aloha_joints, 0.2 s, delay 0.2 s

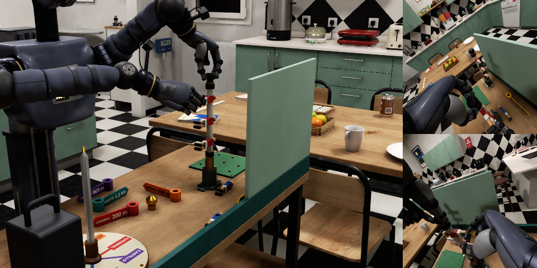R joints 97 31 -92 100 -119 31 -71, 592 78 283, -2 85 -53, 100 2 0, 16, tips 15 25 124, 15 68 125, 6 44 74, -10 40 66, -21 39 60. L joints 129 12 -115 72 98 -108 131, 594 139 351, 14 -2 -99, -14 -99 0, 25, tips 14 -27 124, 24 -67 125, 6 -66 125, -10 -40 66, -21 -39 59. Torso joints 657. Base. Camera 1373 -966 600, -56 77 -30, 81 59 0
[2.247, 0.210, -2.012, 1.263, 1.702, -1.889, 2.285, 0.26, 0.014, -0.027, 0.124, 0.024, -0.067, 0.125, 0.006, -0.066, 0.125, -0.010, -0.040, 0.066, -0.021, -0.039, 0.059, 1.692, 0.543, -1.612, 1.749, -2.078, 0.546, -1.245, 0.17, 0.015, 0.025, 0.124, 0.015, 0.068, 0.125, 0.006, 0.044, 0.074, -0.010, 0.040, 0.066, -0.021, 0.039, 0.060, 0.657, 0.000, 0.000, 0.000]

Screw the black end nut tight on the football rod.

[2.280, 0.437, -1.940, 1.554, 1.548, -1.581, 1.830, 0.07, 0.018, -0.048, 0.117, 0.022, -0.056, 0.122, 0.006, -0.055, 0.120, -0.010, -0.040, 0.060, -0.020, -0.039, 0.055, 1.692, 0.544, -1.613, 1.748, -2.075, 0.544, -1.248, 0.17, 0.015, 0.024, 0.124, 0.015, 0.069, 0.125, 0.006, 0.044, 0.074, -0.010, 0.040, 0.066, -0.021, 0.039, 0.060, 0.657, 0.000, 0.000, 0.000]
